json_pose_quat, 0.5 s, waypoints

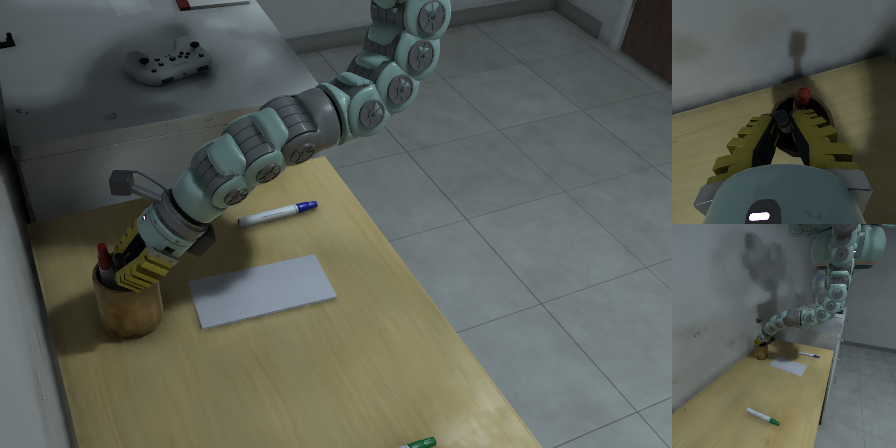R 282 -378 870, -14 -66 -74, -99 16 5, 12. Camera 998 -461 1553, -67 35 -66, 42 90 5
{"arm": {"position": [0.282, -0.378, 0.870], "rotation": [0.291, 0.613, -0.702, 0.216], "gripper": 0.012}}

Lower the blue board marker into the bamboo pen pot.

{"arm": {"position": [0.282, -0.377, 0.869], "rotation": [0.290, 0.613, -0.702, 0.215], "gripper": 0.030}}
